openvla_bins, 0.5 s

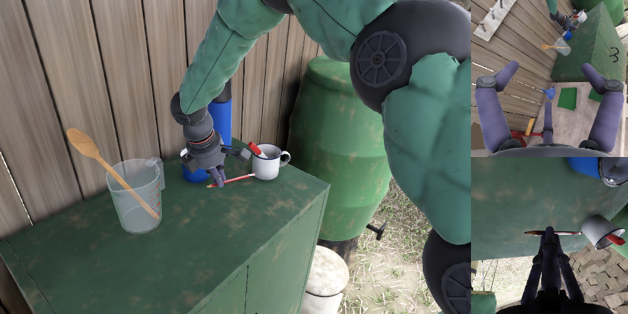R -42 59 844, 22 66 71, -20 -69 70, 7. L -245 213 63, 5 -41 91, 91 39 12, 102. Camera 595, 2 -83 -55

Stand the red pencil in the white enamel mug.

151 79 116 100 131 193 0 128 128 128 128 128 128 255
